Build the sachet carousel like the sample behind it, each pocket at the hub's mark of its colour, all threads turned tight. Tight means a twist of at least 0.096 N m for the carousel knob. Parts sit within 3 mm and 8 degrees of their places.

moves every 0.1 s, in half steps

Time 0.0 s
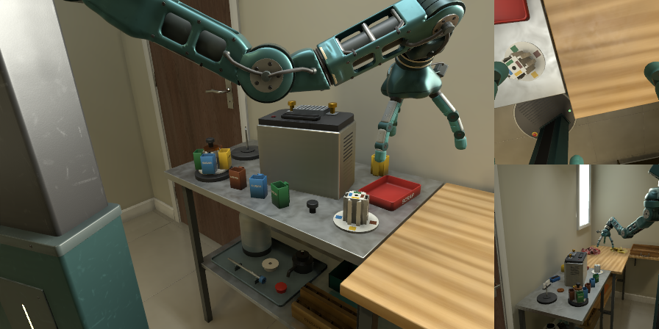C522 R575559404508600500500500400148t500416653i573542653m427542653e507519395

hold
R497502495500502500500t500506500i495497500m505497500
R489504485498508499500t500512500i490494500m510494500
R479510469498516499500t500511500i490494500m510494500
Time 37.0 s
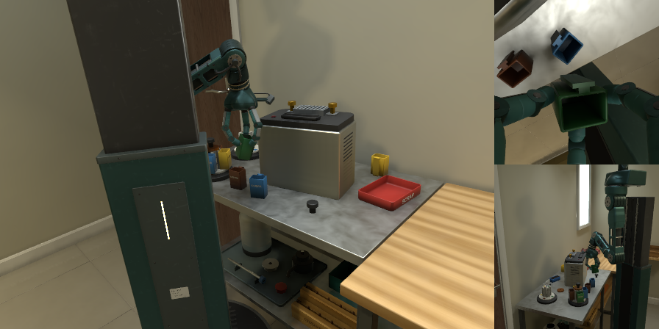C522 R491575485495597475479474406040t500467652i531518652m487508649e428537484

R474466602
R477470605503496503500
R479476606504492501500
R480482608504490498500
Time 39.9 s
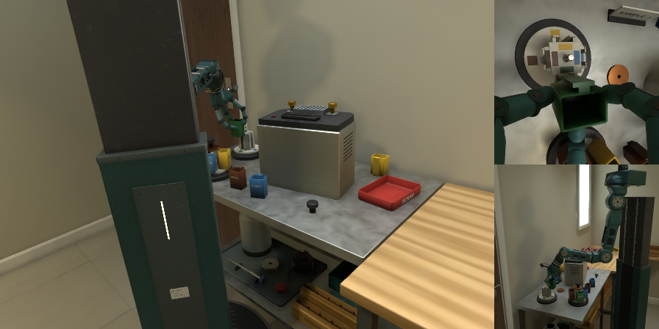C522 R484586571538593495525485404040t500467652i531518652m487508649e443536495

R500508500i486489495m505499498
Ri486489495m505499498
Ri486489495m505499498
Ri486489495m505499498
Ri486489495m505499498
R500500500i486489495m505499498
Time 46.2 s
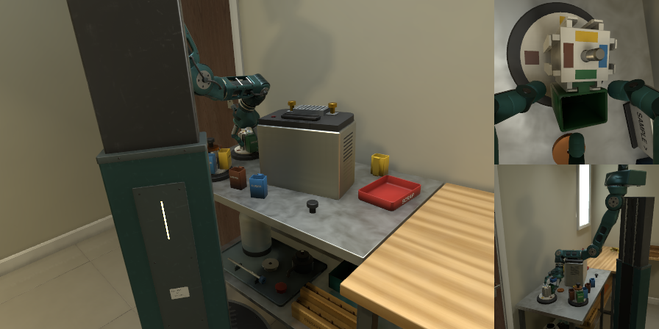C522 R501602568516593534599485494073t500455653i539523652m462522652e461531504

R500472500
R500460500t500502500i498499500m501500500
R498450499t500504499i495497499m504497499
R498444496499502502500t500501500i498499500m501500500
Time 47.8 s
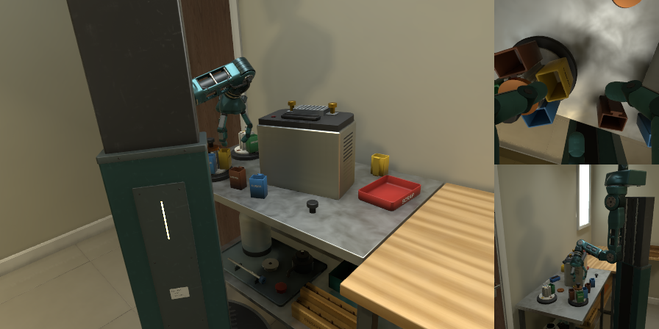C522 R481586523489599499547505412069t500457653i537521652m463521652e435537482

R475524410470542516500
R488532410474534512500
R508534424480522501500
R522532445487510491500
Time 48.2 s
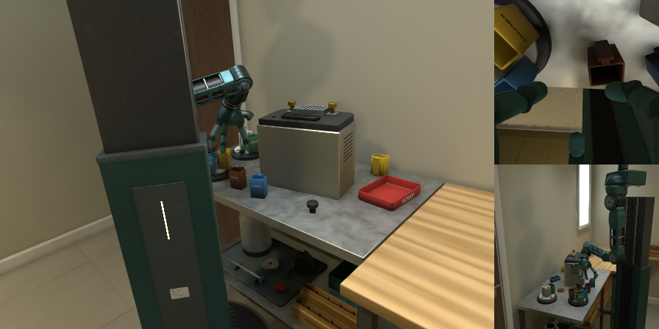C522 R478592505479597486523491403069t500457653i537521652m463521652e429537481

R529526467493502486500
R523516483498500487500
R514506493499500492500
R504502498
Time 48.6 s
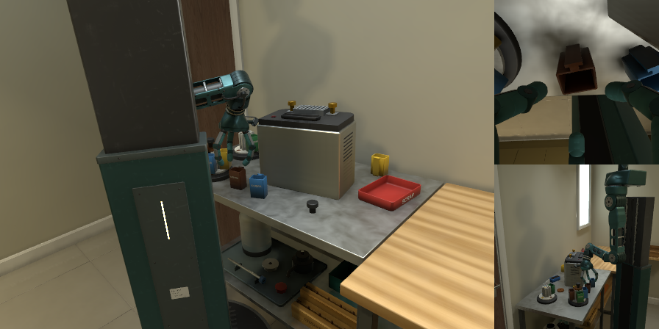C522 R482595500487598484520486403069t500457653i537521652m463521652e428537482

hold
hold
R502512501
R502526501
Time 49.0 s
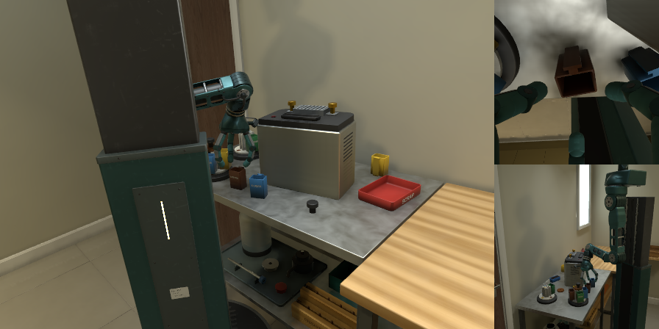C522 R483597500487598483520486403069t500457653i537521652m463521652e428537482

R500538500
R500544500
R500534500
R500520500
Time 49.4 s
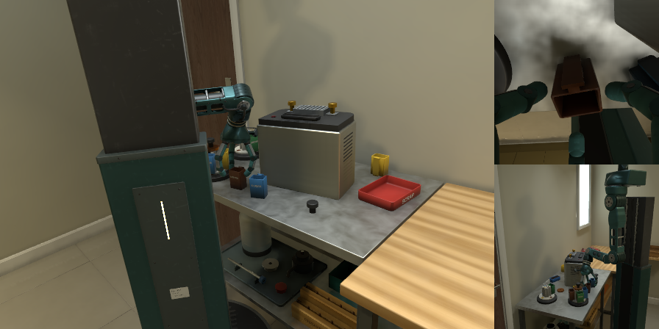C522 R483605500487598483520486403069t500457653i537521652m463521652e429537482

R500510500
hold
hold
Rt500503500i498499500m502499500
Rt500509500i493496500m507496500
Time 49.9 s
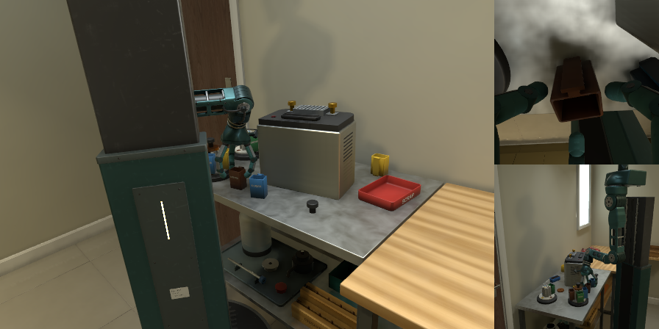C522 R483606500487598483520486403067t500458653i536521652m464521652e429537482

Rt500512500i490494500m510494500
Rt500512500i490494500m510494500
Rt500506500i496498500m510494500
Rt500499499i501501499m510494500
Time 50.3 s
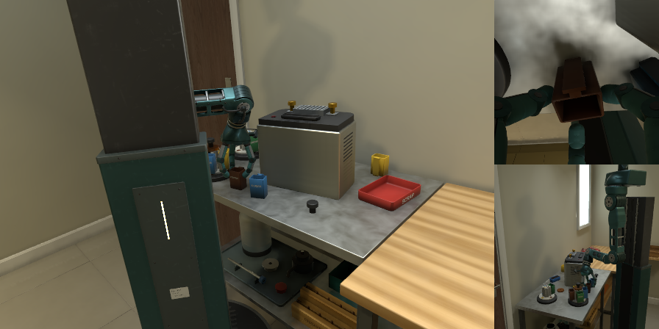C522 R483606500487598483520486403048t500467654i531518653m476514652e429537482

Rm510494500
Rm510494500
Rm511494500
Rt500505499i495497499m502499498
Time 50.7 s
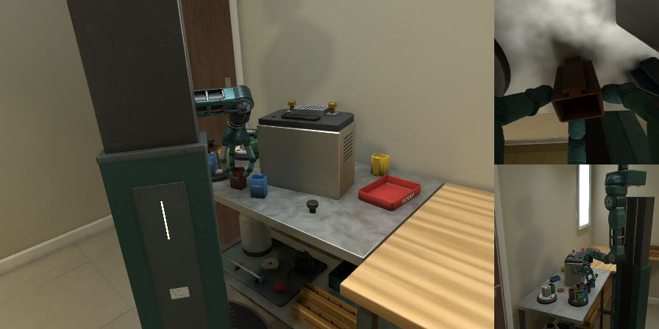C522 R483606500487598483520486403041t500465652i532519652m488507653e429537482

Rt500509498i489494497m505497495
Rt500512496i485491495m507496493
hold
Rm505497497
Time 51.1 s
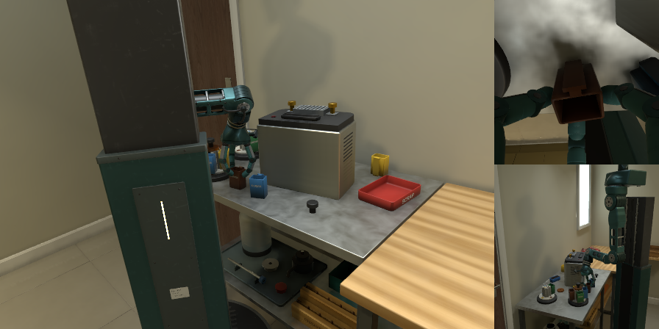C522 R483606500487598483520486403036t500467652i530517652m489506649e429537482

Rt500510497
Rm504498498
hold
R500498500
R500490500
R499480502
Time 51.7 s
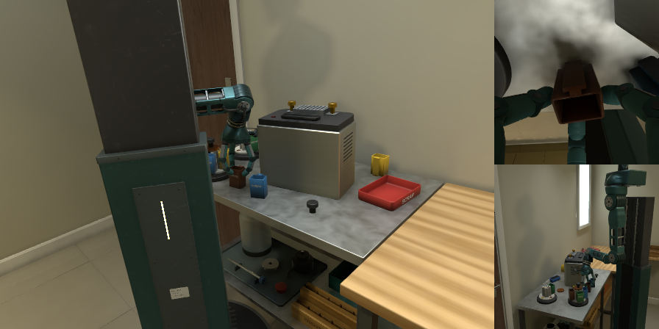C522 R483604500487598483520486403037t500467652i530517652m489506649e429537482

R490460502498500506500
R481442507494502510500
R476430521490508515500
R476428540490514515500
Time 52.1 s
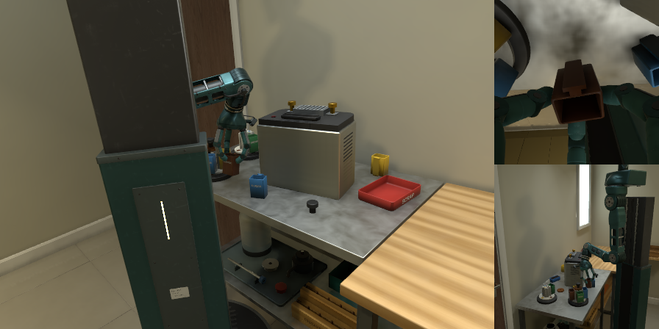C522 R478592503479595479518483403037t500467652i530517652m489506649e429537481

R494428559496518502500
R512432574501522487500
R520444589506522481500
R518458598509520481500
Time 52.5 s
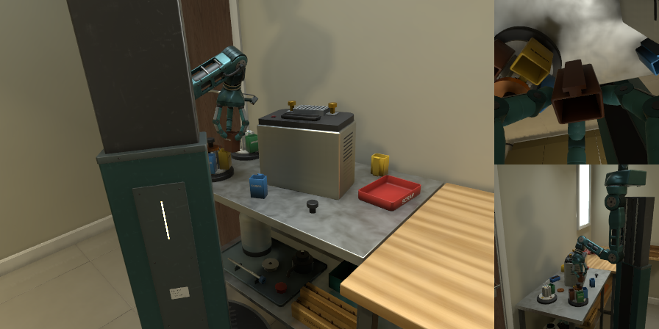C522 R481578520484597483502483401036t500467652i530517652m489506649e434537481

R507476604509518487500m503498499
R497490609507516492500
R492500610505514497500
R492504610507514498500
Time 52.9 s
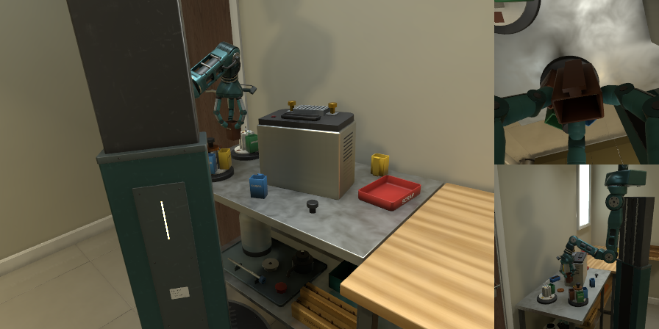C522 R480576544488599488490487401037t500467652i530517652m489506650e441537486

R495506610505514497500
R497506609504514498500
R501510605504514498500
R507514596503512497500
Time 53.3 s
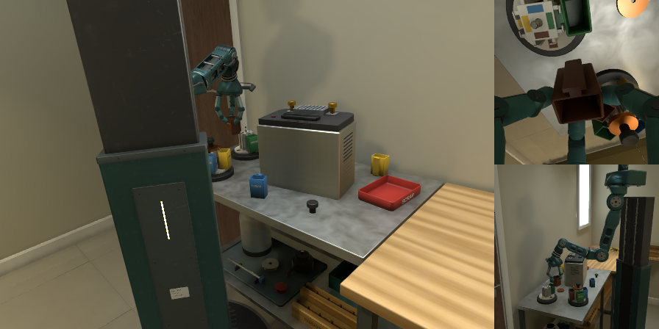C522 R480578567489599492480490403037t500467652i530517652m489506650e448535498

R508514570501510498500
R507512543
R505508518501504498500
hold
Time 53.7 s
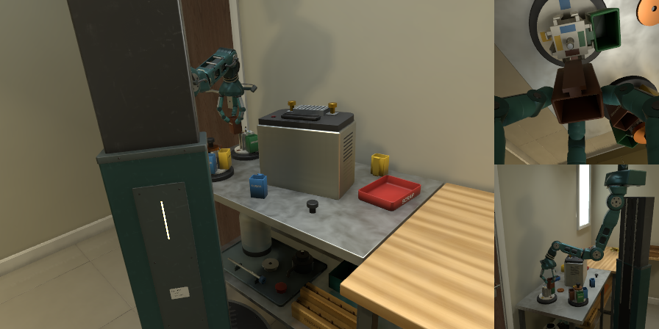C522 R481580575489599492475490404037t500467652i530517652m489506650e451533506

hold
hold
hold
R502504501500500503500
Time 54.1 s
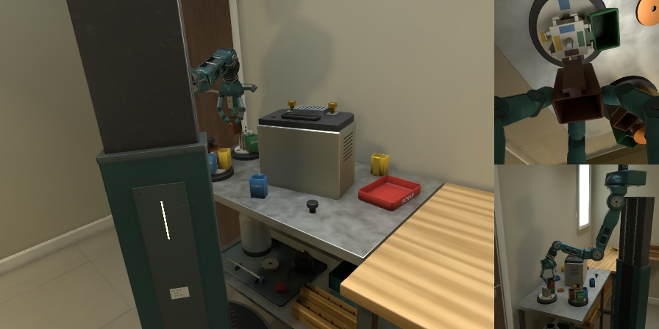C522 R481580575489599493475490404037t500467652i530517652m489506650e451533506

R502508501499500504500
R500510500
R500512497
R498512499
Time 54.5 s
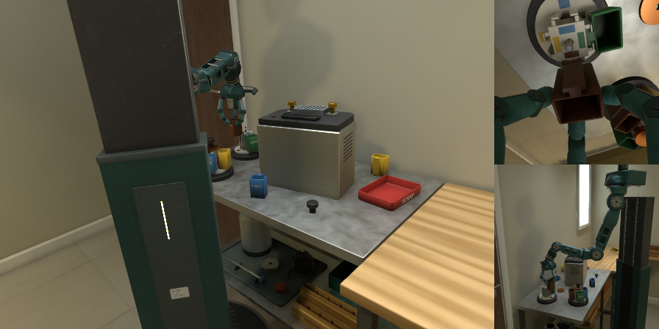C522 R481583575487599492475489404037t500467652i530517652m489506650e451533506

R500508500
R500504500i487491495m503499499
R500502500
hold
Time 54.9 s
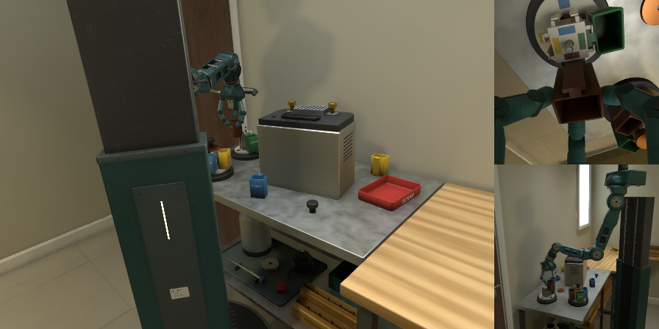C522 R481584575487599492475489404037t500467652i530517652m489507650e451533506

hold
R500508500
R500518500
R500530500
R500540500t500511497i487491496
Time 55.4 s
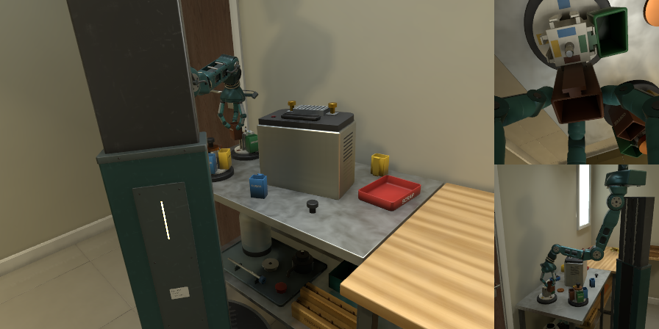C522 R481588575487599492475489404037t500467652i530517652m489507650e451533506

R500544500i487491496
R500544500i487491496
R500538500i487491495
R500528500i487491495
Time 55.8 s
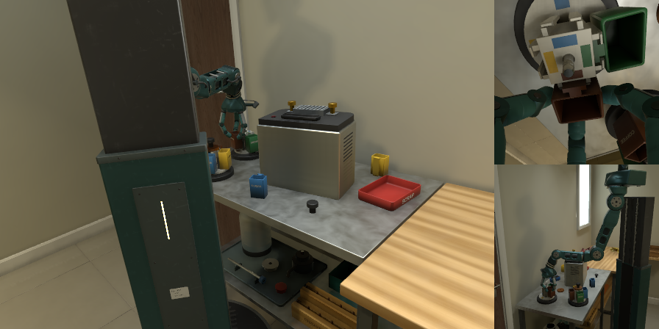C522 R481597575487599492475489404037t500467652i530517652m489507650e451533506

R500518500i487491495
R500512500i487491495
Ri487491495
Ri487491495
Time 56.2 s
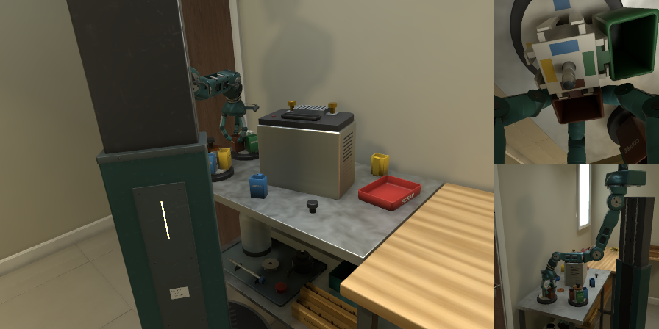C522 R481599575487599492475489404037t500467652i530517652m489507650e451533506

Ri487491495
Ri487491495m502499499
Rt500508497i490493496
Rt500503499i497498499m501500500
Rt500499500i501500500m499500500
Rt500499500m499501500
Rt500498500i501501500m498501500
Rt500498500i502501500m497502500
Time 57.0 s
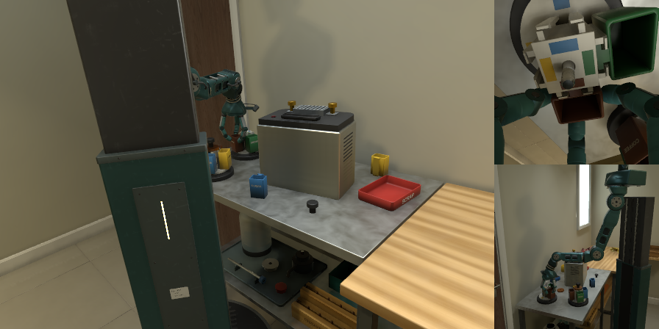C522 R481600575487599492475489404040t500465652i532518652m488507650e451533506

Rt500494500i505503500m493504501
Rt500489500i510505500m482510502
Rt500492500i507504500m479512502
Rt500497500i503502500m483510501
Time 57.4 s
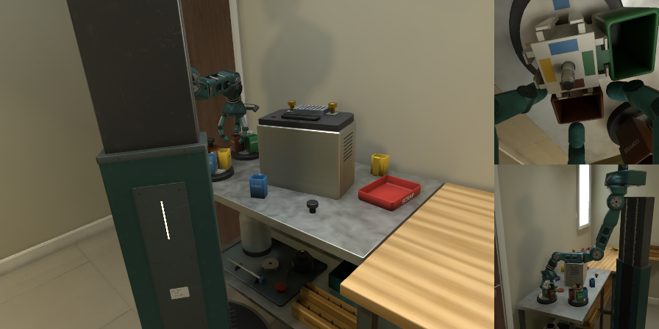C522 R481600575487599492475489404064t500456652i539523652m473516652e451533506

Rt500501500i499499500
hold
hold
hold
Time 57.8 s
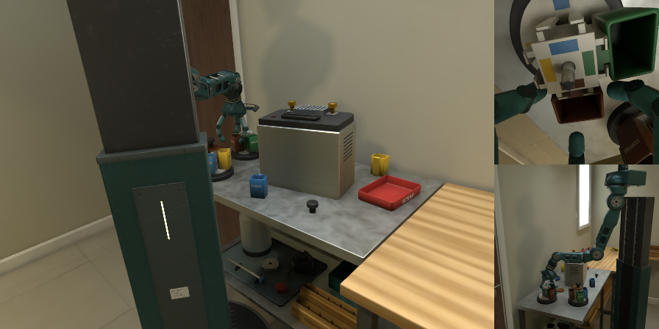C522 R481600575487599492475489404070t500456652i538522652m463521652e451533506

R500492500
R500484500
R500470500m499500500
R498458496
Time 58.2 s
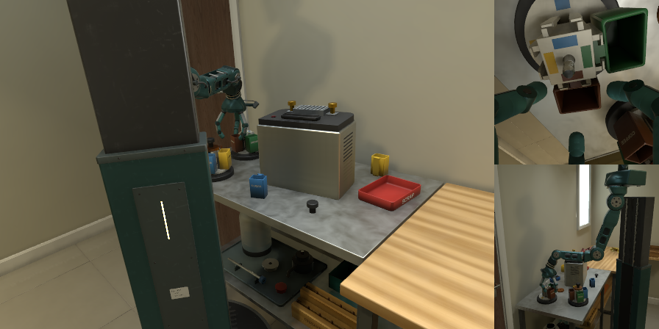C522 R481595575488599492475490404070t500456652i538522652m463521652e451533506

R495450485
R491448468497498500500
R485446442492498501500
R482444418489498501500
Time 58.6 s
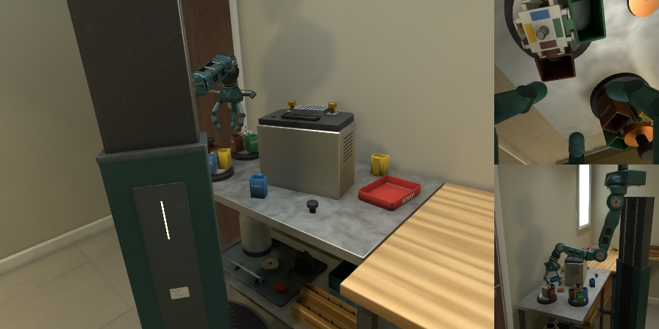C522 R479583566488599489476486404070t500457652i538522652m463521652e448535501

R481450404487498499500
R483456398487496499500
R486462395486494498500
R490468393486494498500
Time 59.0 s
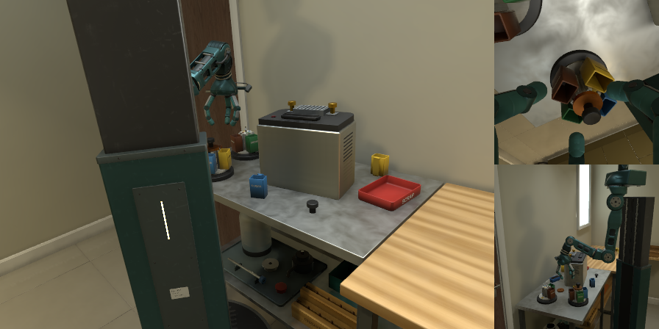C522 R475574544490598481479479405070t500457652i538522652m463521652e442537489

R500474391484492500500
R508480390484490500500
R518490391486488498500
R528500392487486497500
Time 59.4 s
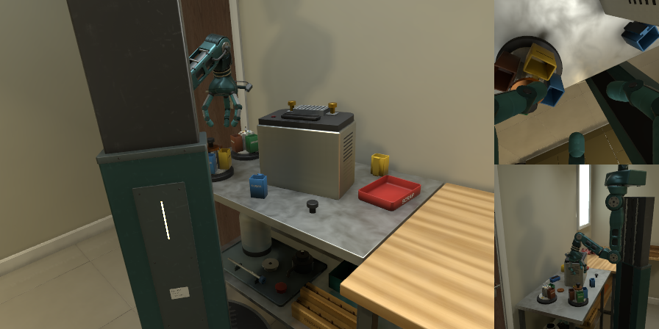C522 R478570520493595471486470406070t500457652i538522652m463521652e435537481

R540508394488484495500
R548514399490480496500
R557518404492474493500
R563522409495468488500
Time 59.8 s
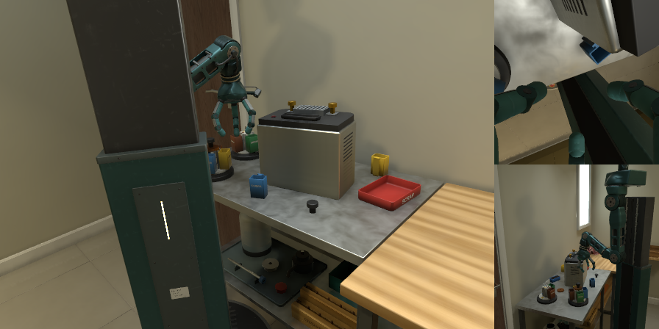C522 R489573499502594466499466406070t500457652i538522652m463521652e430537480

R568522410497462482500
R569520414501456477500
R568516422502448473500
R567512429501444469500
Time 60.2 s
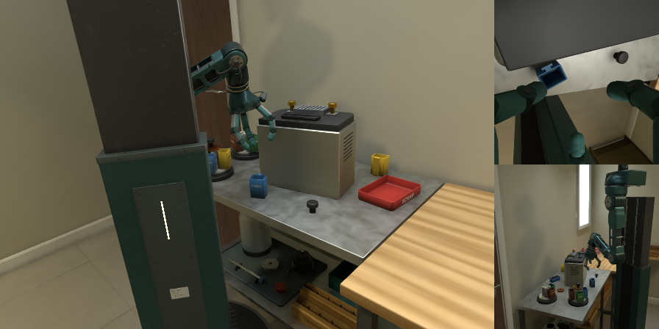C522 R504577481529592473525465410070t500457652i538522652m463521652e428537483

R560510441498442469500
R552508450494440471500
R541508459488440474500
R532510467483440477500
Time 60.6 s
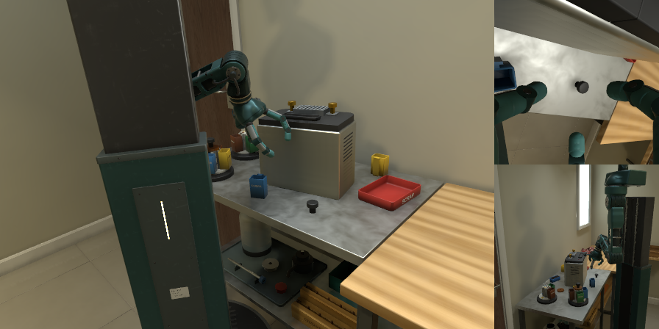C522 R515578472556582487553453429070t500457652i538522652m463521652e430537485

R520512477478440483500
R512514486472442489500
R504516493469444496500
R496518499465444504500
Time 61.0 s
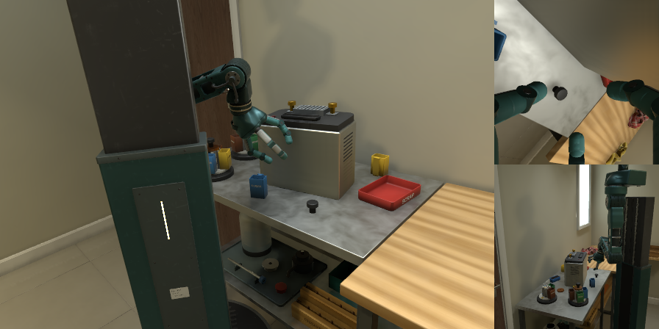C522 R517581469564577497572439468070t500457652i538522652m463521652e431537485

R490520505465446509500
R485520508465446512500
R481520510466446515500
R478522513466448518500
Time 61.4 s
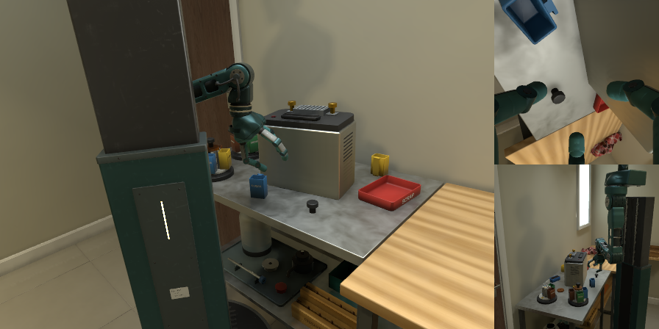C522 R513586471557582501581444515070t500457652i538522652m463521652e430537485

R477522514467448519500
R476522516470446519500
R474522517472446520500
R473520519473446522500
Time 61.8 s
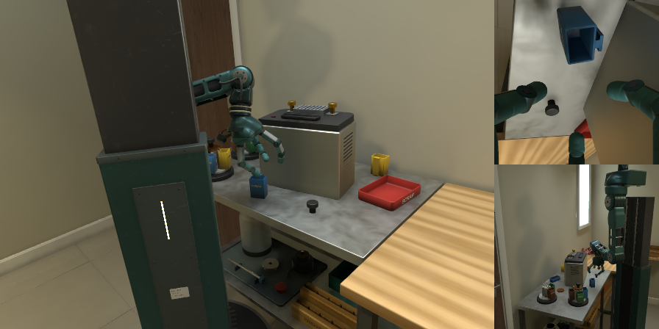C522 R507591474543590502573464558070t500457652i538522652m463521652e430537483

R473518519476444524500
R473520519479446524500
R477516517484450521500
R481514515489456519500
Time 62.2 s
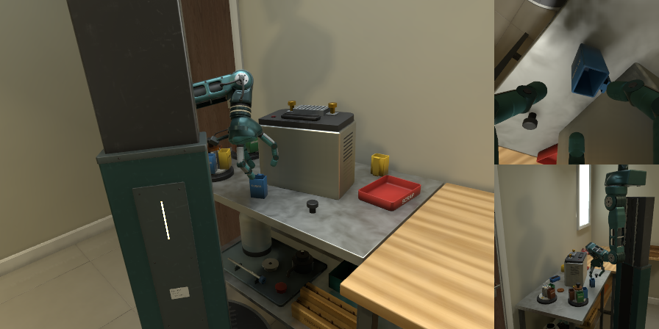C522 R502595478526596502549485586070t500457652i538522652m463521652e430537482

R485510511492468515500
R491506508495480509500
hold
hold
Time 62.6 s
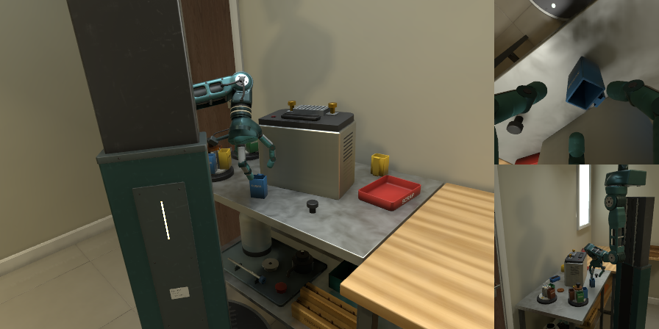C522 R500596479521598502538490592070t500457652i538522652m463521652e430537482

hold
R500508500
R500518500
R500530500
R500538500
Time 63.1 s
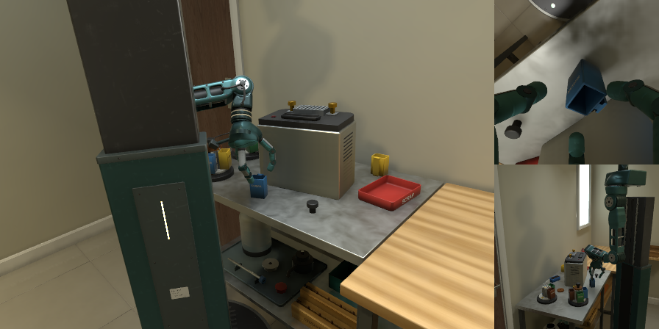C522 R500600479521598502538490592070t500457652i538522652m463521652e430537482

R500536500
R500530500
R500520500
R500514500
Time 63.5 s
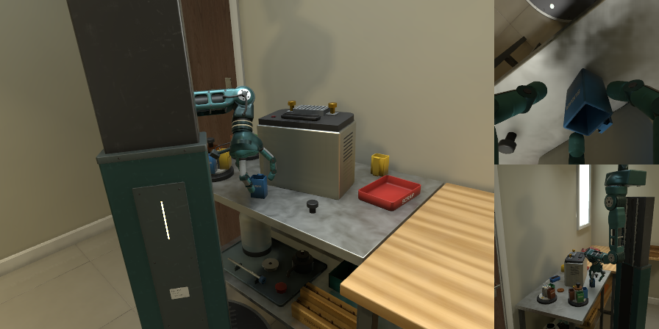C522 R500606479521598502538490592070t500457652i538522652m463521652e431537482

hold
hold
hold
Rt500505500i496497500m504498500
Rt500510500i491495500m509495500
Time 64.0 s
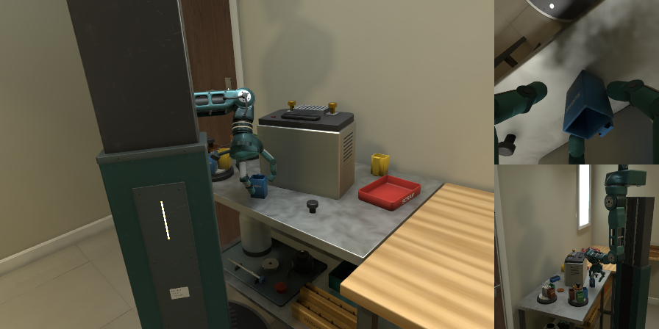C522 R500607479521598502538490592069t500458652i537522652m463521652e431537482

Rt500511500i490494500m510494500
Rt500511500i490494500m510494500
Rt500511500i497498500m500500501
Rt500511500i501501500m498501500
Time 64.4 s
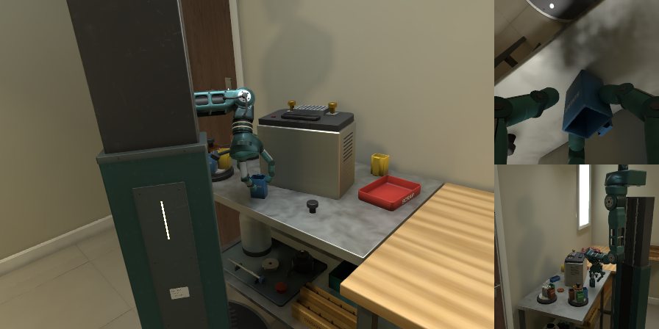C522 R500607479521598502538490592048t500472652i530518653m470517653e431537482

Rt500511500
Rt500511500
Rt500506500i498499499m502499499
Rt500501499i492495498m508495498
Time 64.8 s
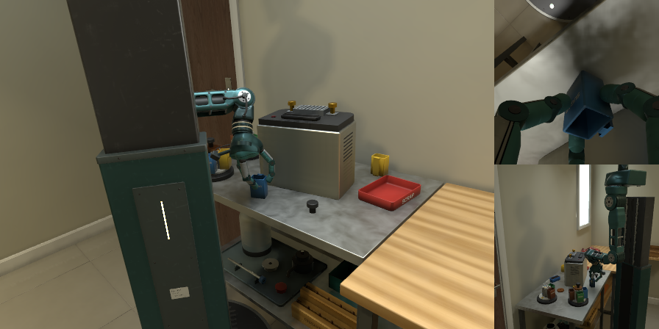C522 R500607479521598502538490592042t500485652i531518653m469518653e431537482

Rt500503497i487492496m513492496
Rt500507496i483490495m517490495
hold
Rt500504498
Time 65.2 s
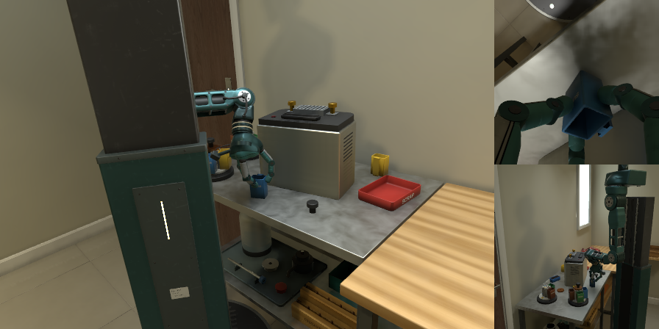C522 R500607479521598502538490592036t500488650i529517652m471517652e431537482

hold
Rm516491494
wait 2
R500494500i484491494
R499484502500498500500
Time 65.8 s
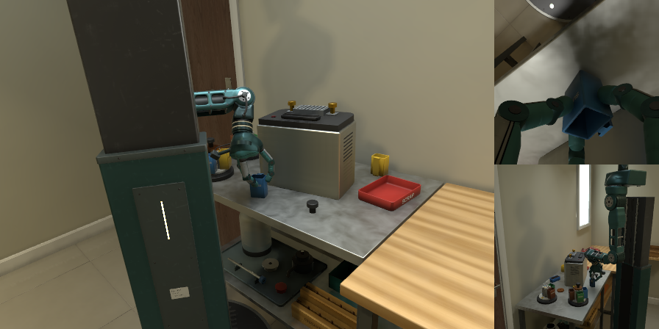C522 R500606479521598502538490592036t500487650i529517652m471517652e431537482

R494472500500494506500
R490462499499488510500
R480460501500472521500
R468464504502456531500m516492494
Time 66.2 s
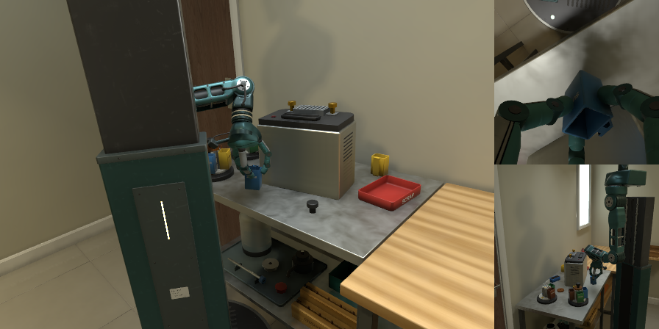C522 R496598480509600505525493597036t500487650i529517652m471517652e430537482

R464470508505448534500m516492494
R464474514508444533500m516492494
R463474524512444529500m516492494
R464474532515444526500m516492494
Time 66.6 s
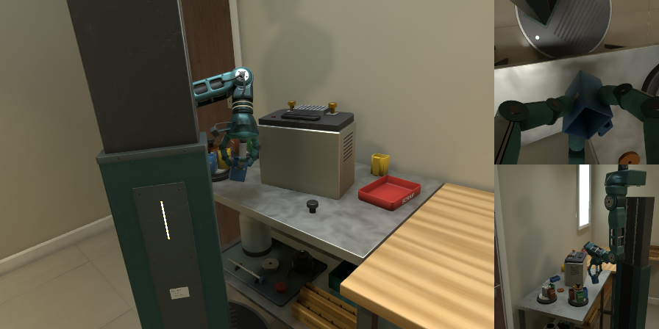C522 R487592484483598510486488598036t500487650i529517652m471517652e431537482

R466472548518442521500m516492494
R470468564522442514500i484492494m516492494
R476464582523444504500i483492494m516492494
R481462595524446497500i483492494m516492494
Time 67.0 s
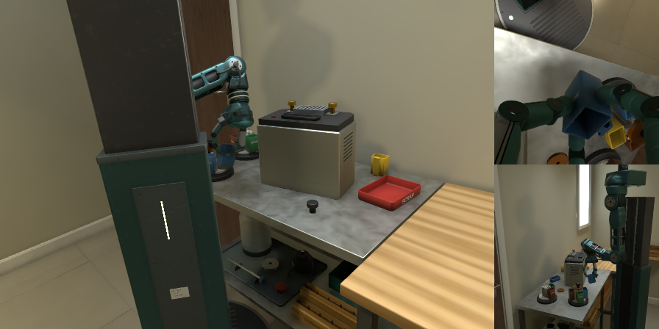C522 R481585499471595513448472581036t500487650i529517652m471517652e429537480

R491462601521450492500t500503499i483492494m516492494
R501464605519456487500i483492494m516492494
R512468608519460485500i483492494m516492494
R520470608516460482500i483492494m516492494
